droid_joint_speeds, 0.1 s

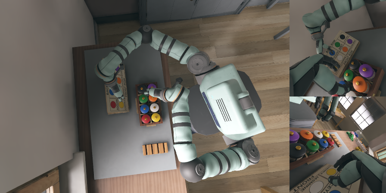R joints 74 74 -38 90 150 -103 -23, 538 -259 164, 0 0 -100, 0 100 0, 24, tips 13 21 104, 18 57 105, 3 57 105. L joints 134 21 -77 104 105 -88 112, 373 -183 212, 0 0 -100, -84 55 0, 49, tips 12 -8 104, 18 -70 105, 3 -70 105. Torso joints 141. Base. Camera 469 -70 1105, -5 -13 -99, -93 38 0

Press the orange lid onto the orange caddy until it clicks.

done
